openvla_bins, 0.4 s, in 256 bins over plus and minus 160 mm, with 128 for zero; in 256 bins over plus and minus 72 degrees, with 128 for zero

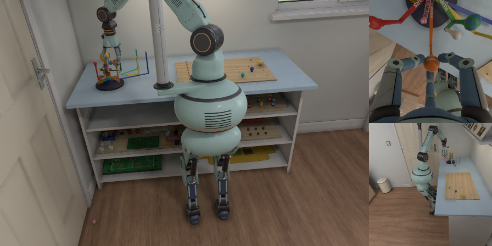R -375 -330 1599, 4 84 54, 99 -13 12, 33, tips 0 -22 146, 22 14 146, -22 12 146. Base. Camera 1536, -5 -84 -54

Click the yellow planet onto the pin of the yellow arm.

128 128 128 128 128 128 81 128 123 129 130 128 129 125 130 129 128 128 128
